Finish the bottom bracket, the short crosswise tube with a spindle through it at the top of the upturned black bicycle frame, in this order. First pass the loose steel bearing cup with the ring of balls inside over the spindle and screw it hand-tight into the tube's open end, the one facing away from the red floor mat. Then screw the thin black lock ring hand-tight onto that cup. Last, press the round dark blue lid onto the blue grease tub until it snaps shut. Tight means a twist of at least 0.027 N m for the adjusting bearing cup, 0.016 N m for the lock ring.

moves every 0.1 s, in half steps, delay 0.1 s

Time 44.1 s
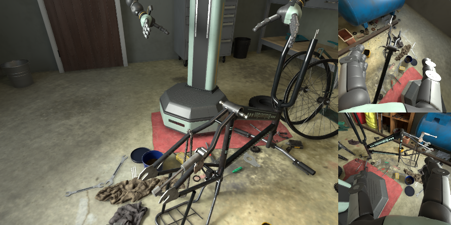C531 R480558576556547432428487432126t500425645i523574647m500574647r477574647e442490693 L604543475439561449426480564126t500576645i523426647m500426647r477426647e640499584

hold
Li500498499r500498499
Li500490495r500490495
Li500486493r500486493
Li500480489r500480489
R500500502 L500498502i500485491r500485491
Li500487491r500487491
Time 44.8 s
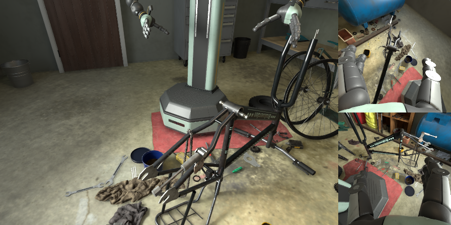C531 R480558576556547432428487432126t500425645i523574647m500574647r477574647e442490693 L604543475439561449426480564126t500576645i523406636m500426647r477406636e640499584

Li500491493r500491493
L500500500
Li500497497r500497497
R498488498 L490506499494510494500t500496500m500504500
R494470494 L476518501485526485500t500493500m500508500
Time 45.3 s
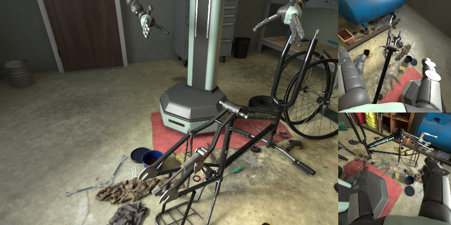C531 R480557576556547432428487432126t500425645i523574647m500574647r477574647e441490693 L603543474439561450428483567126t500575645i523399631m500427647r477399631e640499583

R488448491 L468526500479536479500t500490500m500510500
R483430487 L466530498477540477500t500489500m500510500
R481418485 L464530498477540477500t500491500m500510500
R479412483 L462530500477540477500t500492500m500511500
R479412485 L462528500477542475500t500494500m500511500
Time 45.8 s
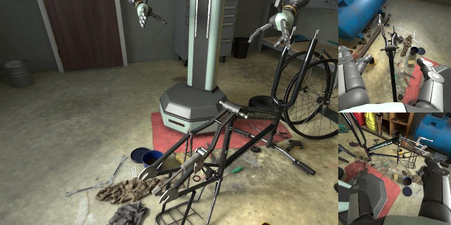C531 R475538573556547432428487432126t500425645i523574647m500574647r477574647e434483694 L593552474435565460457512589100t500561646i523401632m500443647r477401632e643497575

R481420487 L466526500479540477500t500494500m500511500
R485434489 L466526500479538477500t500494499m500511500
R490452491 L464528500479538477500t500493499m500511500
R494472496 L464528500477538479500t500492499m500512500
L464528500477540477500t500491500m500512500
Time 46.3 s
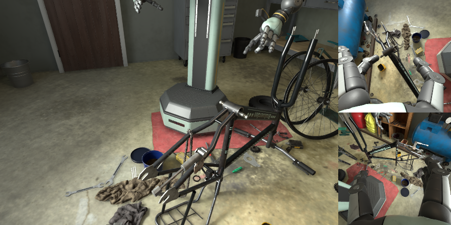C531 R471523570556547432428487432126t500425645i523574647m500574647r477574647e428477693 L583560474437572470497536593075t500552645i523401632m500460647r477401632e644494566

L464528500477540477500t500491500m500510500
L462528502477540477500t500491500m500505500
L464526502479538477500t500491500m500504500
L466524500479536479500t500491500
L464526500479538479500t500490500
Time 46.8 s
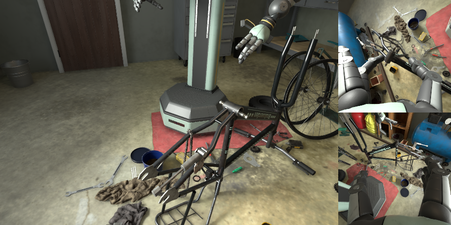C531 R471522570556547432428487432126t500425645i523574647m500574647r477574647e428476693 L573568474444580477539550577053t500540645i523401632m500469647r477401632e643493556

L464530502477540477500t500496499i500497497m500508498r500497497
L464528500477540477500t500485497i500499499m500524493r500499499
L464526502479538477500t500498500i500497497m500499500r500497497
L464526500477538477500t500497500m500498501
L466526502479538479500t500502501i500497498m500487503r500497498
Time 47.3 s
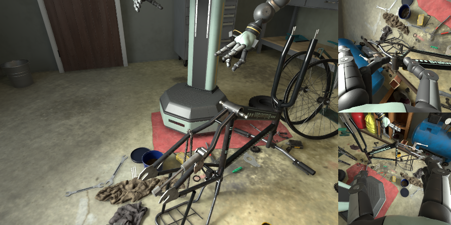C531 R471523570556547432428487432126t500425645i523574647m500574647r477574647e428476693 L563576474454586480574550545036t500531644i523402633m500477645r477402633e638493547

L466526502479538479500
L462528502477540477500i500496496r500496496
L464528504477538477500
L468524502479534479500i500498498r500498498
L468526502481536479500m500499500
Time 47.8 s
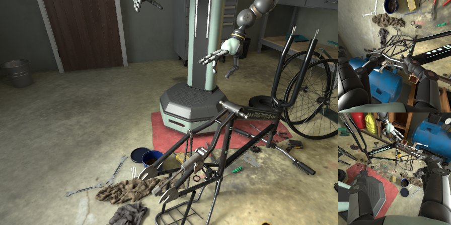C531 R471523570556547432428487432126t500425645i523574647m500574647r477574647e428476693 L554584474465591477593537505043t500532645i523398629m500471647r477398629e631495541

L466528500479538479500
L462530502477540479500
L462530502477540477500
L462528502477540477500
L466524502477536479500
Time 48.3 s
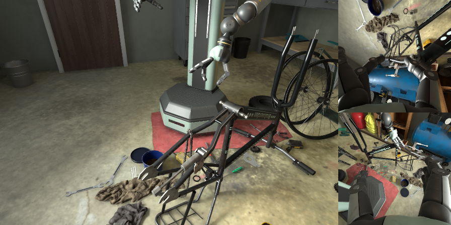C531 R471522570556547432428487432126t500425645i523574647m500574647r477574647e428476693 L544592474474592470592514464044t500532645i523397629m500470647r477397629e623498536

L478518503485526485500
hold
L500500500
hold
hold
hold
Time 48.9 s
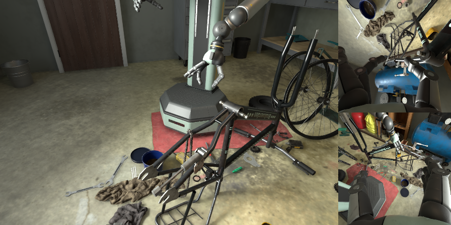C531 R471522570556547432428487432126t500425645i523574647m500574647r477574647e428476693 L541595474477591467588505453044t500532645i523397629m500470647r477397629e620499535

hold
hold
R502498502
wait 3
L500500502
R500506502e498506500 L500506502e500508502
R500512502e498514500 L502512500e500516500
R502518500e500522500 L502518500e500520500
R502524500e500526498 L500524500e500526500
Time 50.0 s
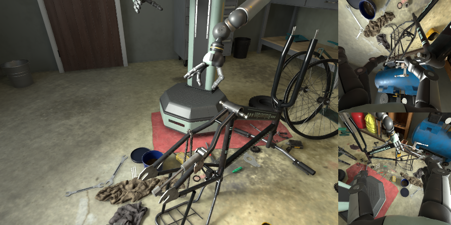C531 R471525570556547432428487432126t500425645i523574647m500574647r477574647e428479694 L541597474477591467588505453044t500532645i523397629m500470647r477397629e620502535

R502532502e500534500 L500532502e500534500
R502538502e500540500 L500538502e500540500
R502542500e500542500 L502542500e498542500
R500548500e502544498 L502546500e496542500
R500548502e502546498 L500548502e496544500
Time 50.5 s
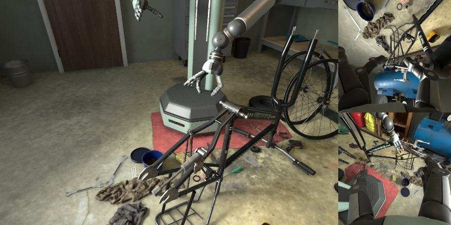C531 R471536570556547432428487432126t500425645i523574647m500574647r477574647e428490693 L541609474477591467588505453044t500532645i523397629m500470647r477397629e620512535

R502546502e502546500 L500546502e496544500
R502542502e500542500 L500542500e498542500
R502540500e500542500 L500540500e500542500
R500538500e500542500 L500538500e500542500
R500540502e500542500 L502540502e500542500
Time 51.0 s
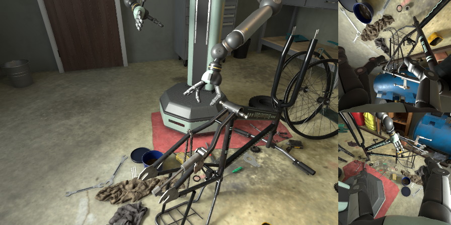C531 R471548570556547432428487432126t500425645i523574647m500574647r477574647e429501693 L541621474477591467588506453044t500532645i523397629m500470647r477397629e619524535

R502542502e500542500 L502542502e500542500
R502538500e498540500 L500538500e500542500
R500538500e500540500 L500538500e500542500
R500538502e500540500 L500538502e500540500
R502538502e500540500 L502538502e500540500
